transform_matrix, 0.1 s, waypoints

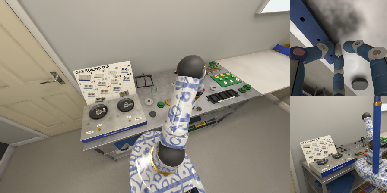R 324 -329 893, 0 0 -100, 45 -89 0, 18, tips 0 -17 146, 15 9 147, -15 9 147. Base. Camera 13 127 1595, 61 -19 -77, -31 -95 0
matrix: 0.895 0.447 0.002 0.324 0.447 -0.895 -0.001 -0.329 0.001 0.002 -1.000 0.893; gripper: 0.018; thumb: 0.000 -0.017 0.146; index: 0.015 0.009 0.147; middle: -0.015 0.009 0.147
base: 0.000 0.000 0.000

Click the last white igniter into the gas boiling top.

matrix: 0.891 0.454 0.003 0.324 0.454 -0.891 -0.002 -0.329 0.002 0.003 -1.000 0.893; gripper: 0.010; thumb: 0.000 -0.013 0.146; index: 0.011 0.007 0.147; middle: -0.010 0.006 0.147
